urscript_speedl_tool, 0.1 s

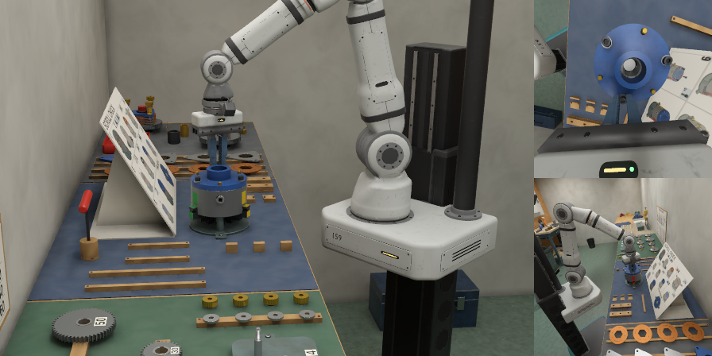R -112 475 1670, 0 100 0, -89 0 -45, 12. Base. Camera 611, 0 29 96, 100 -1 0

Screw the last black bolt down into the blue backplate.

speedl(in_tool([0.003, 0.003, 0.002, 0.00, 0.00, 2.20]), a=5)
rq_move(255)
set_base([0.000, 0.000, 0.00])
